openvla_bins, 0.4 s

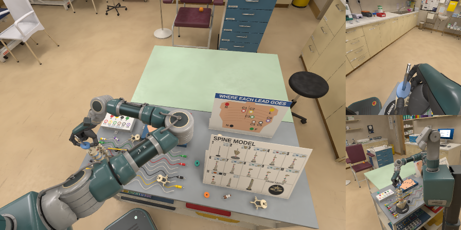R -379 139 759, 1 91 42, -100 -2 6, 25, tips 17 19 107, 16 75 108, 6 45 63, -10 43 56, -22 42 51. Base. Camera 969, -5 -58 -82

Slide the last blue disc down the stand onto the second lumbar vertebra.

130 145 154 128 128 128 29 128 128 128 128 128 128 128 128 128 128 128 128 128 128 128 128 128 128
